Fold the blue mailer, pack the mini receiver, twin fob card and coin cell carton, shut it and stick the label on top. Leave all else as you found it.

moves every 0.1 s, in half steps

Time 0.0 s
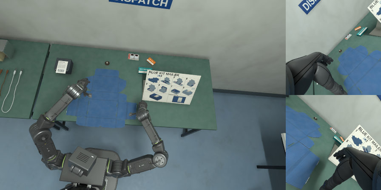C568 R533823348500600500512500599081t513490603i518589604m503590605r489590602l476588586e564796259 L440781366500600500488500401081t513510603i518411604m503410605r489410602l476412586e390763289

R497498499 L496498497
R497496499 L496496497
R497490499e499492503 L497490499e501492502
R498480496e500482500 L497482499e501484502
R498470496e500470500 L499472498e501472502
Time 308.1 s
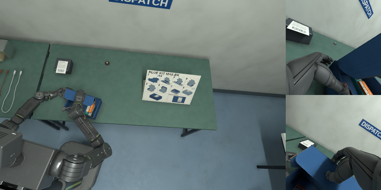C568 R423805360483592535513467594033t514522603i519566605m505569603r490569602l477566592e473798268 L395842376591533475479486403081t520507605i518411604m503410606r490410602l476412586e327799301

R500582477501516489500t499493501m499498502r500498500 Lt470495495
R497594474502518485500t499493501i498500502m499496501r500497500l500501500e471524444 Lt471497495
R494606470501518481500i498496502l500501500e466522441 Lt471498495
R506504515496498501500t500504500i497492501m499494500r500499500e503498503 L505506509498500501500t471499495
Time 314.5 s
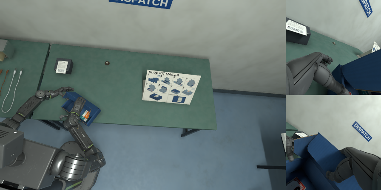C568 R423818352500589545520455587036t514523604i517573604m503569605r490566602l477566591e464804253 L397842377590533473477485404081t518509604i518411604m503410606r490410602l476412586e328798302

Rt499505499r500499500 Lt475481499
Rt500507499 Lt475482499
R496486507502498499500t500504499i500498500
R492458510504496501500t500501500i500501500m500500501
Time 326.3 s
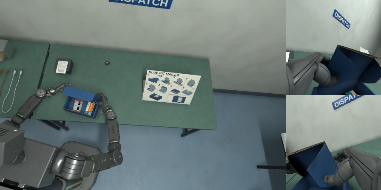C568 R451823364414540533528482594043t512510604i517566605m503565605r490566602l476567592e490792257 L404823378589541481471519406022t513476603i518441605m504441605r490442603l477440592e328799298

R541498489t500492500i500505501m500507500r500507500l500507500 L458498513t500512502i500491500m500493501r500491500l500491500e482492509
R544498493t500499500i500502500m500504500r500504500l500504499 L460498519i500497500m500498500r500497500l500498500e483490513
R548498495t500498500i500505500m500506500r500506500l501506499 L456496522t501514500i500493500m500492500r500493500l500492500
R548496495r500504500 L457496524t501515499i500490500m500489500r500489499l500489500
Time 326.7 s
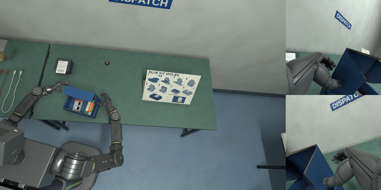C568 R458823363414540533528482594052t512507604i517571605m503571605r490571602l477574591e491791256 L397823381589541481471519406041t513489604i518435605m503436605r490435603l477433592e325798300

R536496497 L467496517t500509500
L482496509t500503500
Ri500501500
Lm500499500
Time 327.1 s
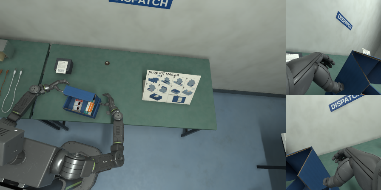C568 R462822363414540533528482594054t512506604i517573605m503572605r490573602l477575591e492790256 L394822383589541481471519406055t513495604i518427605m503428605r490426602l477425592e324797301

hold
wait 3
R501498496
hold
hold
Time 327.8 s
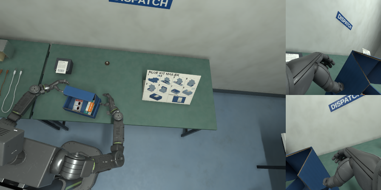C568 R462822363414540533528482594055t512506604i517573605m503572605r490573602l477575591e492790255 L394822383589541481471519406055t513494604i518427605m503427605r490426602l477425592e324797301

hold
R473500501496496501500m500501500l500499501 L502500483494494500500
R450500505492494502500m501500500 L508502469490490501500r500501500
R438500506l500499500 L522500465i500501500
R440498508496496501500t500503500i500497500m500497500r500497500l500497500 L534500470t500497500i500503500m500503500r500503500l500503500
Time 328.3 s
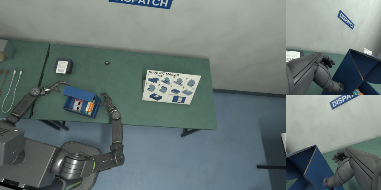C568 R456822364413540530526485595055t512506604i517573605m504573605r490573602l477574592e492790257 L395823380590541483475516404055t513494604i518427605m503427605r490427602l477425592e322798298

R451500509t500505500i500498500m500499500 L540498481498498499500t500495500m500501500
R457498511t501511500i500495500m500498500r500494500l500496500 L541498489t500489500i500506500m500503500r500505500l499505500
R466498511t501517498i500492499m500496499r500496500 L534496495t501482498i499509499m500505499
R472498512t501517498i500491499m500495499r500495500l500495500 L528496497t501482498i499509500r500506500l500505500
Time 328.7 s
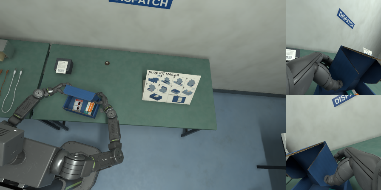C568 R449822365413540529525486596042t513515604i517568605m504570605r490568602l477570592e491791259 L402823378590540483476515404040t513485604i518433605m503430605r490431602l477430592e324799297

R478498510t501517497i500490499m500492499r500496500 L524498498t501482496i500510499m500507499r500506500l500505500
R482496509t501513497i500491499r500495500l500495500 L520498499t501487497i500510499
R484496508t501512497i500489499m500492500r500495500l500496500 L518498499t501488497i500514498m500508500r500504500l500503500
R486496508t501510497i500489498m500493499r500493500l500493500 L516498500i500513497m500507499r500507500l500507500
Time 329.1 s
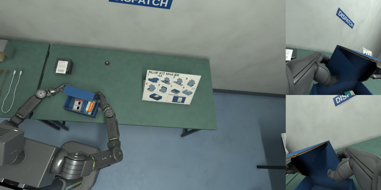C568 R446822367413540529525486596019t513529602i517560604m504562604r490563602l477564592e490791261 L405822378590540483476514404017t513470602i517442604m504438604r490437602l477435592e326799298

R487498507i500490498m500494500r500493500l500493500 L515498500t501491498i500511498m500507500r500507500l500508500
R487498506t501508498i500491498m500495500r500493500l500493500 L513498501t501492497i500508498m500506499r500507500l500508500
R489498505t501505499i500494499 L510498499t500498500i500503500m500503500r500505500l500505500
R489498505t501501501i500497500r500497500l500497500e502496514 L510498499t500497499i500503499m500502500
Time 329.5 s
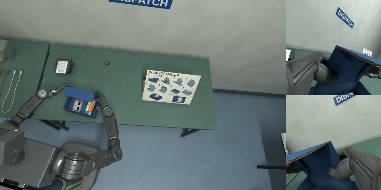C568 R445822369413540529525486596007t513534601i517553603m504555604r490555602l477557592e489791263 L407822379590540483476515404006t513466601i517449603m504445604r490445602l477443592e327799299

R491498506t501502500i500497500 L510498499t500495499i500505499
R493498506t501504499i500496499m500499500 L511498501t501493497i500506498m500502500
Rt501500500i500499500m500501500
Rt500501500i500497500m500498500r500497500l500497500 Lt501491497i500509497m500504499r500503500l500503500
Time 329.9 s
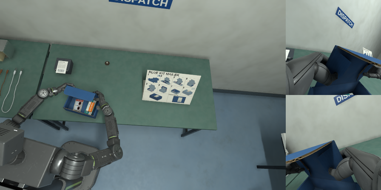C568 R444822370413540529525486596007t513534602i518552604m504554604r490553602l477555592e489791264 L409822379590540483476514404004t513465601i518449604m504447604r490447602l477445592e328799300

Rt501503500i500496500
Ri500497499r500498500l500498500 Lt501493498i499507498m500502499l500502500
R501500496t500502499i500500499m500501500r500501500l500501500 L497498495t500498499i500502500m500499500r500499500l500499500
R504500491t500501499m500501500 L492498494t500499499i500499500l500498500
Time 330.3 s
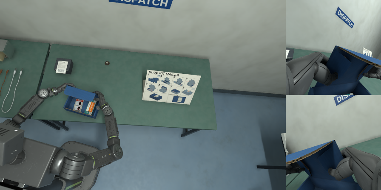C568 R443822370413540529525486596007t513533602i518551604m504553604r490552602l477553592e489791264 L409822379590540483476515404005t512466602i517449604m503448604r489448602l477447592e328799300

R508500490t500500499i500501500m500502500l500502500 L488500493t500500499m500499500r500498500l500497500
R511500487m500501500 L484500494t500499499r500500499l500499500
R515500486t500500499m500501500r500501500l500502500 L480500495t500499499r500499500l500499500
R517500485t500499500i500502500m500503500r500502499l500503500 L476500496t500501500i500499500m500498500r500498500l500497500
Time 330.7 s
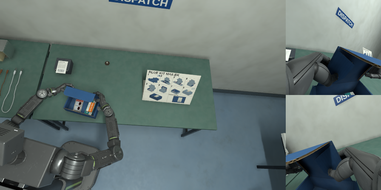C568 R445822368413540529525486596012t513530602i518554604m504555604r489555603l477555592e490791263 L406822378590540483476515404009t512468601i518447604m503446604r489445602l477445592e327799299

R523498486t500490501i500509500m500509500r500511499l500510500 L473500499t500511501i500491500m500490500r501494500l500490500
R527498485t500492501i500506500m500504500r500506499l500506500 L467498501t501509502i500494501m500494501r500494500l500495500
R535498484t500486501i500511500m500507500r500509500l500509500 L462498504t501516502i499489501m500491501r500489499l500492500
R542500487t500489501i500503501m500502501r500502500l500503500 L457498509t501513502i500495501m500498501r500495500l500497500
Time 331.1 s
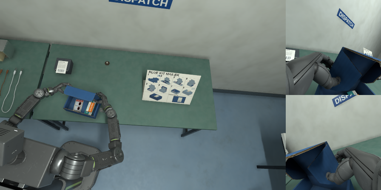C568 R449822366413540529525486596029t512520603i518562605m504561604r489563602l477563592e491790260 L402822379590540483476515404028t513479603i518439605m503438605r490438602l477438592e324799298

R552498492t501484501i500507501m500508501r500506500l500507500 L451498517t500516501i500492500m500493500r500493500l500493500
R559494495t500494501i500502501m500504501r500502500l500503500 L446498523t500504500i500499500m500498500r500499500l500497500
R558474485499500498500t500494500i500507500m500509500r500507500l500508500 L452502521496500501500t500504500i500494500m500493500r500495500l500493500
R551452474500500492500t500497500i500506500r500507500l501505500 L462506514492498500500t500507500i500490500m500490500r500490500l500490499
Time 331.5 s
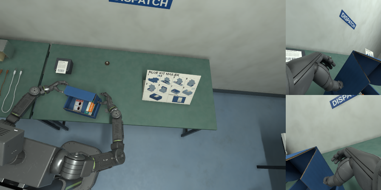C568 R459820365413541529525486596050t513508604i518569606m504570605r489569602l477572592e493789258 L393823382590540483476513404047t513491604i518431605m503431605r490431602l477429592e322798299

R533426475501502479500 L472512505487498499500t500513500i500485500m500485500r500486500l500487497
R513412480502504468500l500502499e601398490 L481516499487498499500t500517499i500484499m500483500r500484500l500487495
R497416488504504468500e598384509 L489516497489498499500t500514499i500488499m500486500r500486500l500489495
R492434492503504474500e580388522 L495514497492498500500
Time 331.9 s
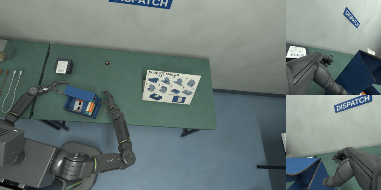C568 R462808362422554531524481595055t513505604i518573606m504573605r489574602l478573592e508776256 L390825382591538481477507403081t513509604i518412605m503412605r490412602l477414587e321797300

R490448494503504481500e559400528 L497512497494500500500i500497499
R486452493502500485500e533440514 L499510496494500502500
R482448494502500483500e505494495 L501510496494500502500
R468440498502502475500e478542487 L502514493492498500500
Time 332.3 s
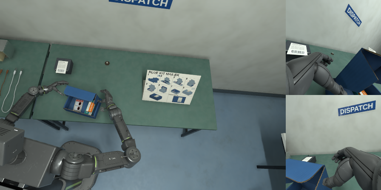C568 R461802362427560532523478595056t513505604i518573606m504573605r489574602l478573592e515764258 L390827382590538480477504403081t513510603i518411604m503410605r490410602l477413586e321797300

R454434506503506464500e462562498 L504520491490498501500
R440440514505508457500 L506522490487498499500
R425454520505510455500 L508524490485498500500
R414472525505510455500 L510524489485498500500
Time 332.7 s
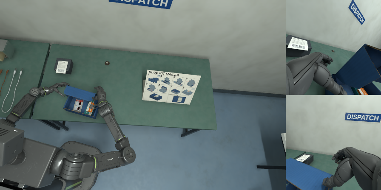C568 R452793363442574534520472594056t513505604i518573606m504573605r489574602l478572592e508774260 L391830381591536479478498402081t513510603i518411604m503410605r490410602l477413586e322797300

R405486525505510455500 L510526489485498500500
R401494524505508455500 L510524489487498499500
R399498525504508453500 L508522490488498501500
R397500525504506453500 L506516490492498500500
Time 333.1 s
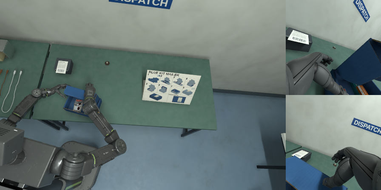C568 R435793368467586539516465592056t513505604i518573606m504573605r489574602l478572592e494784272 L393835379591534477479489403081t513510603i518411604m503410605r490410602l477413586e323797300

R401500524505506455500
R427500515504504468500e435512561
hold
R485498500
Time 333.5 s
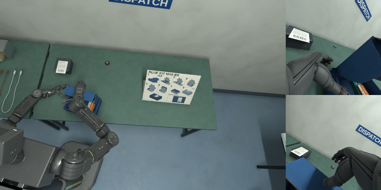C568 R425793371483590541512461591056t513505604i518573606m504573605r489574602l478572592e483787282 L393836379591534477480488403081t513510603i518411604m503410605r490410602l477413586e323798299

L501498498
hold
hold
hold
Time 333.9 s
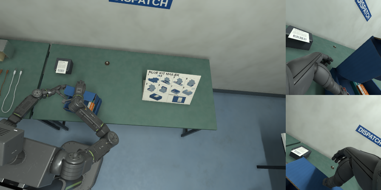C568 R424793371483590541511461591056t513505604i518573606m504573605r489574602l478572592e482787283 L393836379591534477480488403081t513510603i518411604m503410605r490410602l477413586e323798300

hold
hold
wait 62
L510510497
R501500498 L517522495
